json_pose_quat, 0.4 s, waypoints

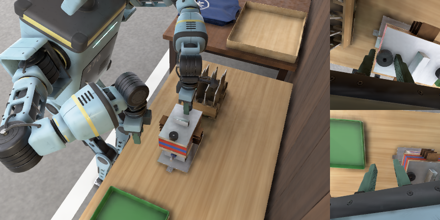R 421 -285 272, -1 0 -100, -27 96 0, 36. L 506 -46 188, 1 0 -100, 7 -100 0, 41. Base. Camera 714 -720 1005, -27 59 -77, 92 39 -2
{"right": {"position": [0.421, -0.285, 0.272], "rotation": [0.004, 0.138, -0.990, 0.001], "gripper": 0.036}, "left": {"position": [0.506, -0.046, 0.188], "rotation": [0.000, -0.999, -0.034, -0.004], "gripper": 0.041}, "base": [0.000, 0.000, 0.000]}

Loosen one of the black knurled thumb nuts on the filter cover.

{"right": {"position": [0.421, -0.286, 0.272]}, "left": {"rotation": [-0.001, -0.916, 0.402, -0.003]}}
